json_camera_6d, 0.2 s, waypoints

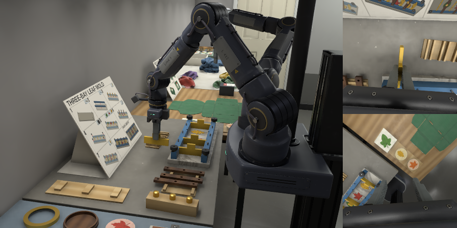R 251 -272 1689, -3 95 31, 82 -15 54, 57. L -58 86 1290, -4 95 32, 24 -30 92, 7. Base. Camera 570, 3 -95 -31
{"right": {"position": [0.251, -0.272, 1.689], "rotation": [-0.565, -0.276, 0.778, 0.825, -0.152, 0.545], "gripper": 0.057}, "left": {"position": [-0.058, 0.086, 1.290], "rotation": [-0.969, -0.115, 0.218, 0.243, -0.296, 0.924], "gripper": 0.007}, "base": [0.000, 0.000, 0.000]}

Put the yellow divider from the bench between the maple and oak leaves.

{"right": {"position": [0.251, -0.272, 1.689], "rotation": [-0.565, -0.276, 0.778, 0.825, -0.152, 0.545], "gripper": 0.057}, "left": {"position": [-0.029, 0.055, 1.310], "rotation": [-0.970, -0.109, 0.216, 0.239, -0.293, 0.926], "gripper": 0.000}, "base": [0.000, 0.000, 0.000]}
